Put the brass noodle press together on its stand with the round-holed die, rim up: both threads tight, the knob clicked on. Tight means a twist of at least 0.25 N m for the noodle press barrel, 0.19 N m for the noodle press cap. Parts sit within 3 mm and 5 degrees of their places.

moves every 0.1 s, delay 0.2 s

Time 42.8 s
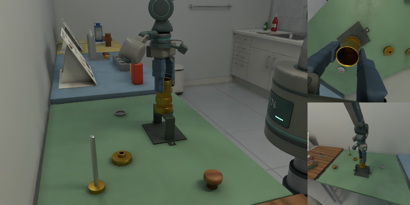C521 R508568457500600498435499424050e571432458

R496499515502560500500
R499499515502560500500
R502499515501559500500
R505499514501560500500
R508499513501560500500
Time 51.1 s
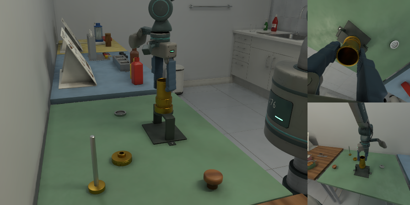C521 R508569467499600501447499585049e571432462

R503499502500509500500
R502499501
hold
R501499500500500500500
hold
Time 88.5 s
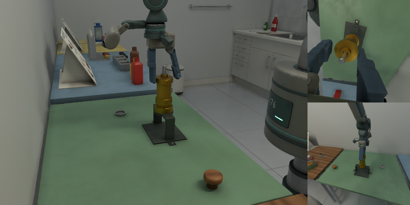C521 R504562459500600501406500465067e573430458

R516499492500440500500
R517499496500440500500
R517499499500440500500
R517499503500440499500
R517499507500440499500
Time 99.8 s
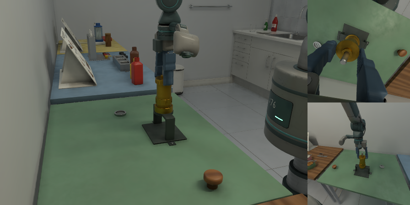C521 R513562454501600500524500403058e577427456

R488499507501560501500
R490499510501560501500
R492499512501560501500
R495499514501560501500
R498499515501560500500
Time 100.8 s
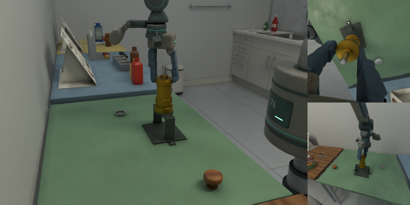C521 R505562464499600499408500538058e573430461

R513499506500553499500
R511499503500543499500
R507499501500525499500
hold
R501499500500501499500
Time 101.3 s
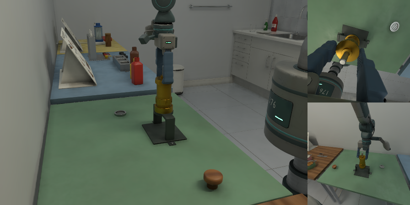C521 R510562469499600500481500598058e576428463

hold
R501499500500500500510
R501499500500500500509
hold
hold
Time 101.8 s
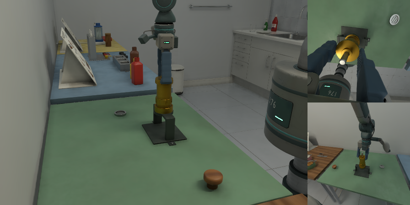C521 R511562469500600500489500599058e576428463

R500499499500498500500
R496499500500483500500
R492499500500466500500
R489499497500452500500
R488499492500444500500
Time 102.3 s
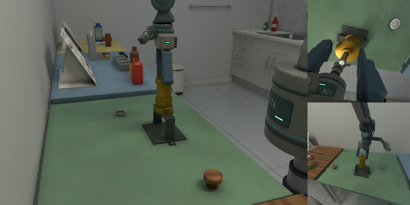C521 R509562469500600500473500596067e575428463

R490499487500440500500
R492498485500439501500
R496498483499440501500
R499498483499440501500
R503499483500440500500
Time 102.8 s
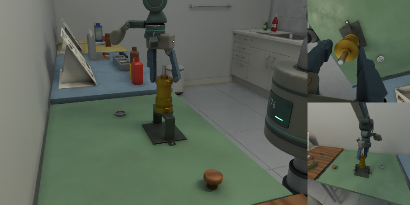C521 R504562464500600500403500525067e572431461

R507499484500440500500
R510499486499440500500
R513499488499440500500
R515499491499440500500
R516498494500440500500
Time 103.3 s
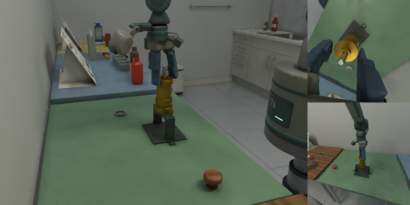C521 R506562456500600500434500425067e573430457

R518499498500440500500
R518499502500440500500
R517499506500440499500
R515499509500440499500
R513499511500440499500
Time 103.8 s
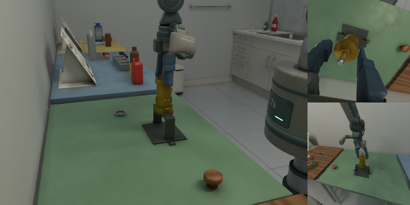C521 R515562454499600500537501407067e578426456

R511499514500440499500
R507498516500439500500
R504499517500439500500
R500499517501440500500
R496499516501440500500
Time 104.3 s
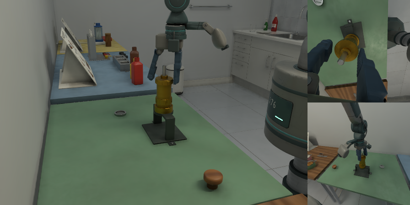C521 R520562461500600499600500491067e580424459

R493499514501440500500
R491499512501441500500
R489499508501447501500
R489499503500457501500
R494498500500475501500
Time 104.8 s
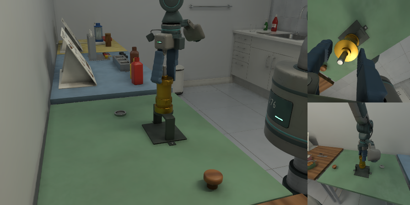C521 R516563468501600500554500584067e579425463

R498498499501491500480
hold
hold
hold
hold
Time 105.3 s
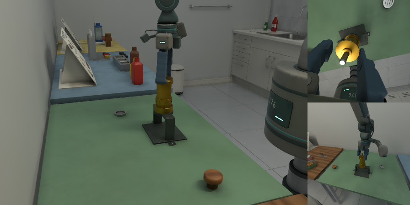C521 R513562469501600500525500597059e577427463

hold
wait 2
R505499498500517501500
R509499496500535501500
R512499493500549500500
R511499490499556499500
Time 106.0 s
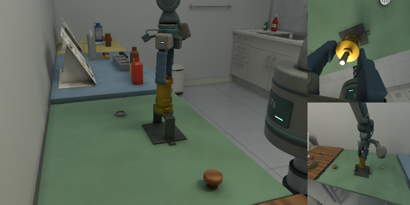C521 R514562468499600500541500591057e578426463

R510499487499560499500
R507499486498560499500
R504500485498560500500
R500499484498560500500
R497499485498560500500
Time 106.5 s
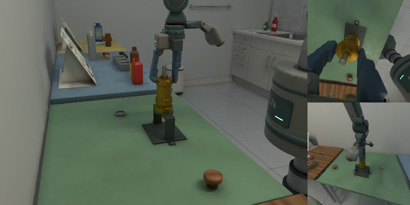C521 R519562462500600501599500511057e580424460

R494499486498560501500
R491499488498560501500
R489499491499560501500
R487499494499560501500
R486499497499560502500
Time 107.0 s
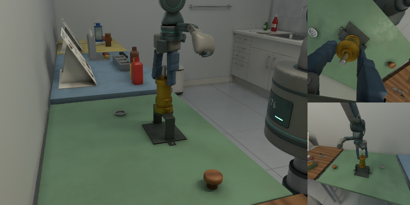C521 R516562455501600501554500416057e578426457

R486499500500560502500
R486499504500560502500
R487499507500560501500
R489499510500559501500
R492499512501559501500
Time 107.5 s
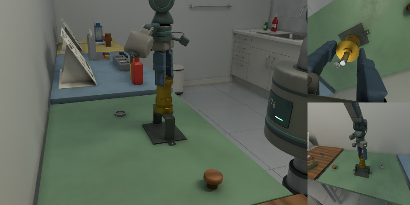C521 R508563455501600500449500414057e574429457

R494499514501560501500
R498499515501560501500
R501500515501560500500
R504499515501560500500
R508499514502560500500
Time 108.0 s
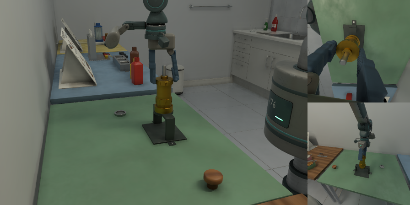C521 R504563462500600499400500506057e572431460

R511500512501560499500
R513499510501559499500
R513499506501552499500
R512499504501543499500
R508499501500525499500
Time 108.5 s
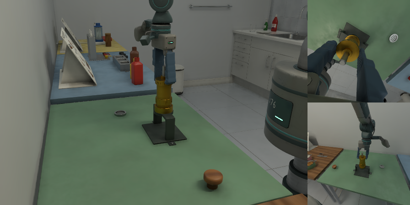C521 R509563468499600499460500592057e575429463

R504499500500509499500
hold
hold
R501499500500499499510
hold
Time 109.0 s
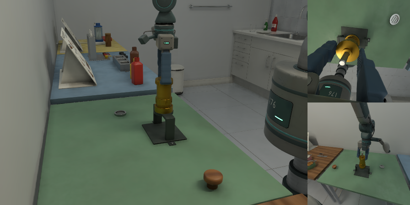C521 R511563469499600500490500599057e576428463

R502499500500500500500
hold
R500499500500497500500
R495499500500483500500
R491499500500467500500
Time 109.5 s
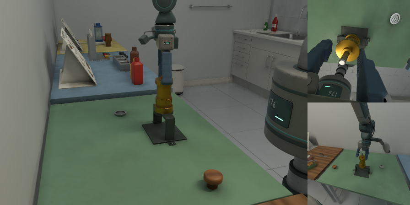C521 R511563469500600500489500599067e576428463

R489499497500454500500
R488499492500446500500
R490499488500443501500
R492498486500442501500
R496498485500442501500
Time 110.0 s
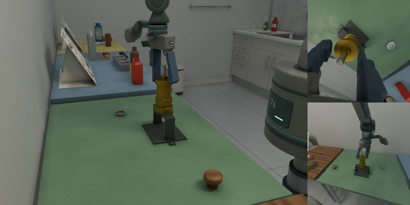C521 R505563467501600500426500567067e573430463

R498499484499442500500
R502499483499443500500
R505499484499443500500
R509498486500442501500
R511499488500443501500
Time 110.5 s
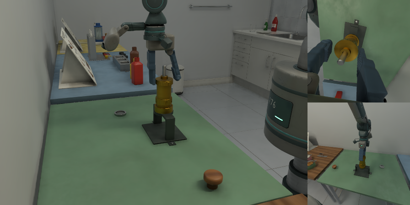C521 R504563459500600500405501468067e572431459

R512499492499450500500
R511499496499459499500
R508499499500476499500
R504499500500491500480
hold
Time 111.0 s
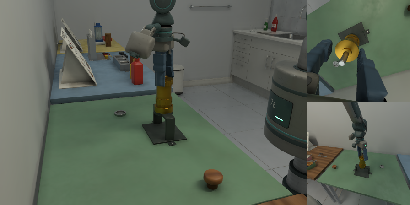C521 R509563454500600500466500406067e574429456

hold
hold
hold
hold
hold
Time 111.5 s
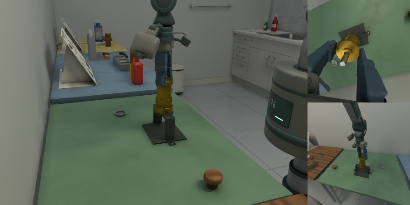C521 R509563455500600500468500405057e575429456

hold
R497499502500516500500
R493499504500534500500
R491499507500547500500
R492499509500552501500
R494499510500550501500
R496499510501542501500
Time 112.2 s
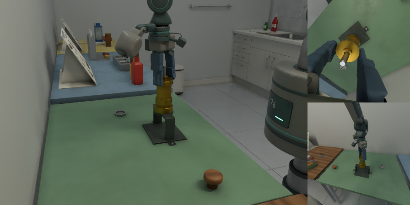C521 R507563456501600500432500426057e573430457

R498499508501531501500
R500498505501521501500
R500498504501517501500
R501499504500516500500
R501499504500517500500
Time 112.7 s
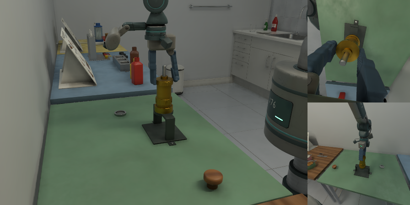C521 R504563460500600500401500486057e572431459

R501499504500517500500
R501499504501517500500
R502499504501516500500
R502499503500512500500
R501499502500508500500
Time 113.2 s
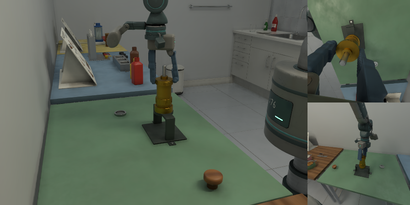C521 R504563463500600499401500515057e572431460

R501499502501506500500
R501499500500500500500
hold
hold
hold
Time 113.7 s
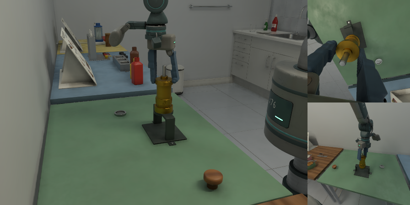C521 R505563463500600500404500527057e572431461

hold
R501499501500502500500
R501499502500506500500
R502499502500508500500
R502499502500508500500
R502499502500506500500
hold
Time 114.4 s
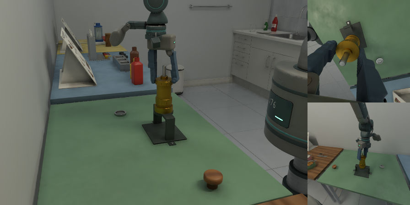C521 R505563464500600499405501532057e572431461

hold
R501499501501502500510
R501499501501502500509
hold
R502499500500502500500
hold
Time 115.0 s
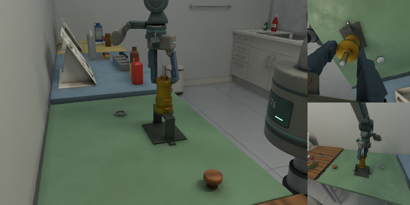C521 R505563464500600499406500534060e572431461

hold
hold
hold
R499483500500500500504
R498467500
R501451496500499500500
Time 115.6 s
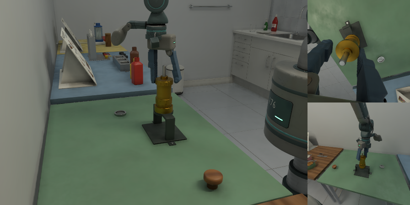C521 R505563464500600499407500536066e572431461

R506448488
R512461470500496500500
R519480453500494499500
R523498444501493499500
R523508443500493500500
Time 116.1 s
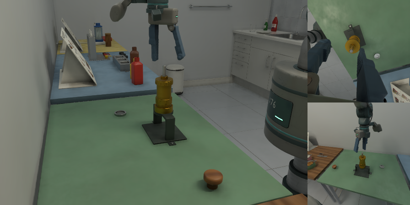C521 R506542459499600499406500534070e584422459

R522518446499494500497
R522526449499494500500
R521534452499494499500
R519537454499494499500
R518539456499495500500
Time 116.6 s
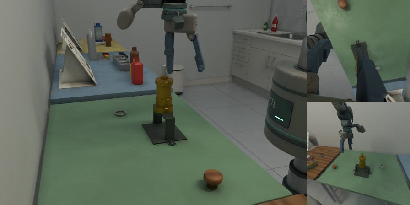C521 R517548430500600500403500522069e587420446

R519539456499495500500
R520539456499495500500
R519539456499495500500
R518538458499495500500
R517536461499495500500
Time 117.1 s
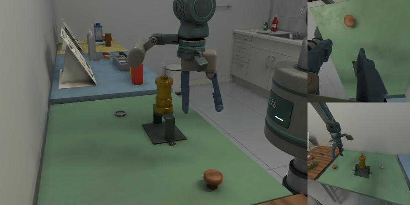C521 R527568407501600501401500513067e581429431

R513535471499496501500
R508533482
R504528493499499500500
R501520498
R500510501
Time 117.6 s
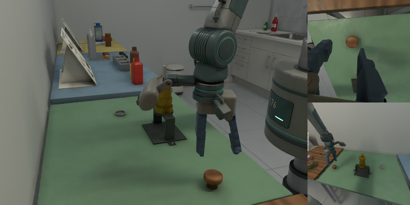C521 R534587389500600501400500505067e575441415

hold
R502499501
hold
hold
R500499501
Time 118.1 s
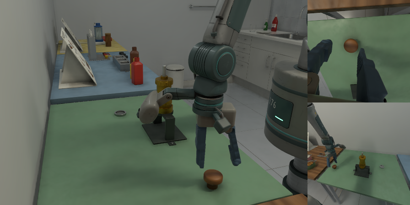C521 R534593388500600500400500505067e573445414

R500499502
hold
hold
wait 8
R500507501
R500515501
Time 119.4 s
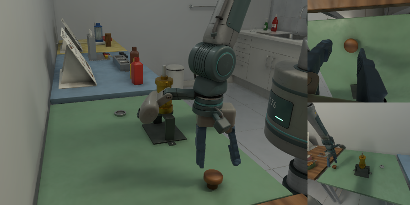C521 R534593389500600500400500505067e573445414

R501519501
R502517500
R503514500
R502511501
R502505501
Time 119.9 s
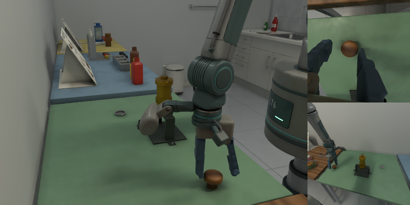C521 R534602388501600500400501505067e570451412

R502501501
hold
hold
R501499501499500500485
hold
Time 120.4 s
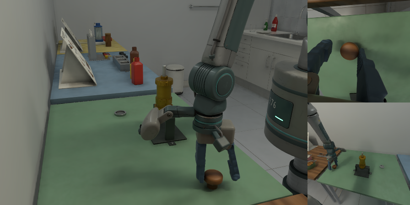C521 R534604388500600500400500505067e569453410

R501498501500500500500
hold
hold
hold
R501499501500500500484
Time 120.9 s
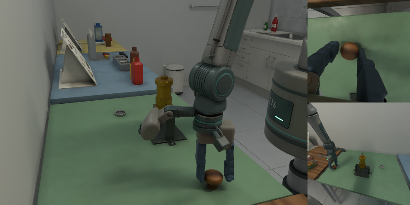C521 R534604388500600500400500505052e569453411

hold
hold
hold
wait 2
R501484502
R499469505
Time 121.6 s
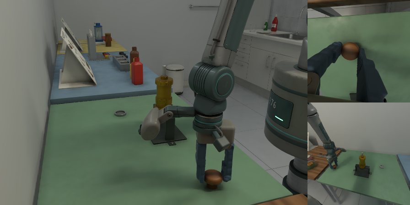C521 R534604388501600500400501505044e569453411

R494458518
R488458532
R485458541
R484460543
R484460543
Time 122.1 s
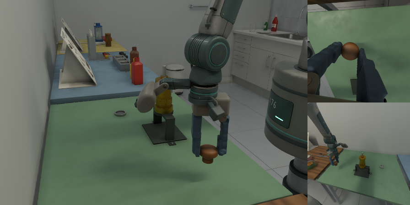C521 R531587397500600499400500505044e573442419

R483460543
R483460543
R484461544
R484461544
R483460543
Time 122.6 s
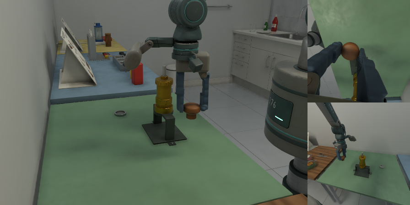C521 R522567419500600499400500505044e578429437

R483460543
R483461543
R483461543
R483461543
R484462542
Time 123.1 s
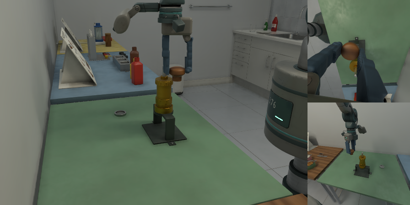C521 R513547442501600499400501505044e585421450

R486467539
R490487529
R493508518
R497520508
R499518502500500501500
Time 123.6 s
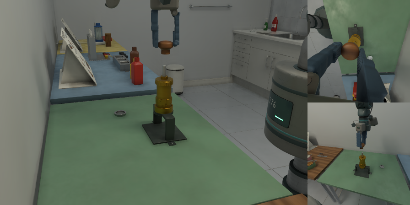C521 R506534461501600499400501505044e588419459

R502510499
hold
hold
hold
hold
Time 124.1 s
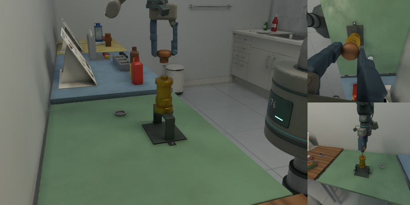C521 R505540462500600499400500505044e584421460

hold
hold
R501499499
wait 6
R502499500
R502502500
R502504500
R502505500
R502504500
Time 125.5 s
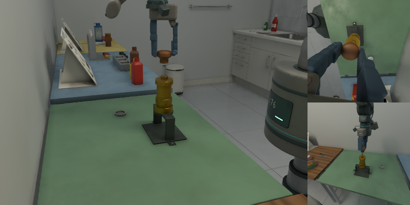C521 R505541462500600499400500505044e584422460

R502504500
R502504500
R501505500
R501504500
hold
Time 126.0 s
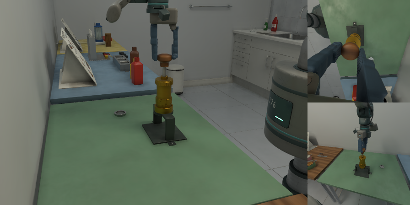C521 R506544462500600499400500505044e583422460

hold
hold
R501501500
R501504500
R501506500
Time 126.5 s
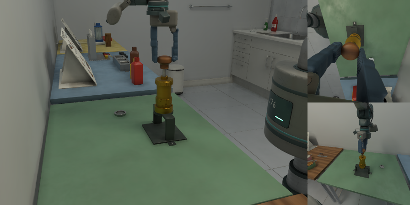C521 R506545462500600499400500505044e582423460

R501507500
R501509500
R501511500
R501511500
R501512501
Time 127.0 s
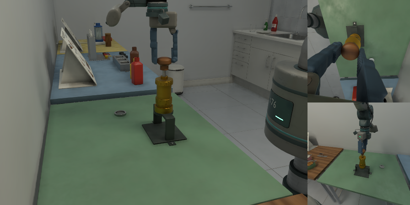C521 R506546462501600499400501505044e581424460

hold
hold
R501507501
R501502501
R501498501
R501496500
